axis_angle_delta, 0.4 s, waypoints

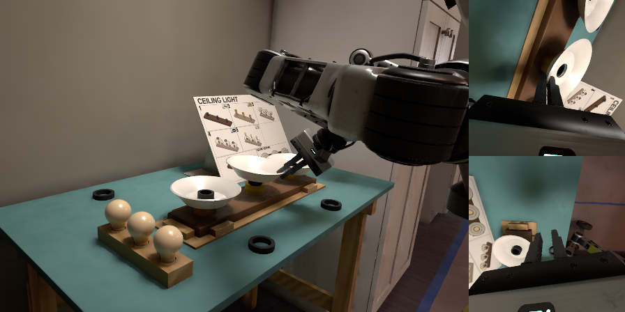R 519 -330 198, 0 0 -100, -86 -50 0, 20. L 488 -24 102, 62 37 -69, 60 34 72, 4. Base. Camera -144 591 367, 79 -56 -25, -57 -82 6

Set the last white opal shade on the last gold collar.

right position: 0.1 0.0 -0.1; rotation: -0.09 0.99 0.04 0.1
left position: 0.1 0.0 -1.1; rotation: -0.56 0.83 -0.02 1.7; gripper: 0.0
base: 0.0 0.0 0.0
